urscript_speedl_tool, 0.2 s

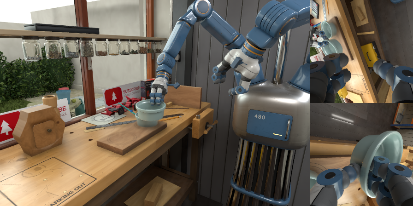R 11 254 903, -20 80 -56, -33 -59 -73, 4, tips 0 -12 115, 15 16 117, -15 14 120. L 232 121 646, -33 84 43, 51 55 -66, 36, tips 0 30 116, 15 -29 117, -15 -28 117. Camera 441, 0 28 96, 100 0 0

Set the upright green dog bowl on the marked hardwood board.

speedl(in_tool([-0.061, 0.040, 0.022, 0.05, -0.43, 0.55]), a=5) # right
rq_move(255) # right
set_thumb([0.000, 0.000, 0.000]) # right
set_index([0.000, 0.000, 0.000]) # right
set_middle([0.000, 0.000, 0.000]) # right
speedl(in_tool([-0.003, 0.004, 0.001, 0.00, 0.00, 0.00]), a=5) # left
rq_move(173) # left
set_thumb([0.000, 0.000, 0.000]) # left
set_index([0.000, 0.000, 0.000]) # left
set_middle([0.000, 0.000, 0.000]) # left
